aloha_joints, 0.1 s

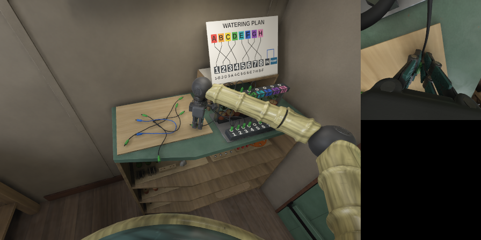R joints 75 24 100 97 77 96 167, 730 42 907, 0 0 -100, -100 10 0, 10. Torso joints 668. Base. Camera 130 16 1520, 70 14 -70, 20 -98 0
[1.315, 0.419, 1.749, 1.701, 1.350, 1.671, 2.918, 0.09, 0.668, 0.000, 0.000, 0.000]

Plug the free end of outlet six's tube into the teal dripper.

[1.314, 0.419, 1.748, 1.700, 1.352, 1.673, 2.917, 0.00, 0.668, 0.000, 0.000, 0.000]
